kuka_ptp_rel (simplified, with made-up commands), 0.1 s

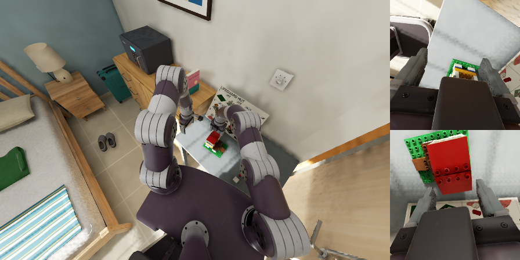R joints -33 83 -15 71 0 42 -134, 501 101 146, 0 1 -100, 23 97 0, 73. L joints 15 28 39 90 0 22 70, 422 287 204, 1 0 -100, 100 -9 1, 94. Torso joints 813. Base. Camera 6 32 935, 48 23 -85, 43 -90 0

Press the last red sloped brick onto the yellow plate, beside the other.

R: PTP_REL {A1 0.33, A2 0.73, A3 -0.15, A4 -1.40, A5 0.17, A6 0.95, A7 -0.47}
R: GRIP(40.2)
